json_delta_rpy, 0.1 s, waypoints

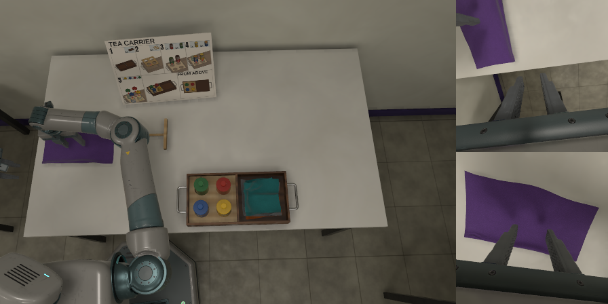R 626 114 65, 1 -1 -100, 0 -100 1, 57. L 506 301 148, 14 -2 -99, -98 12 -14, 33. Base. Camera 60 -456 1417, 32 -4 -95, -12 -99 0

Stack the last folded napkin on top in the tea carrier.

{"right": {"position": {"x": 8.0, "y": 6.0, "z": -28.4}, "rotation": {"roll": 0.3, "pitch": 0.3, "yaw": -3.4}}, "left": {"position": {"x": 0.3, "y": -0.8, "z": -1.1}, "rotation": {"roll": 0.0, "pitch": -0.2, "yaw": 0.0}}, "base": {"forward": -0.4, "left": -0.2, "turn_left": 0.0}}
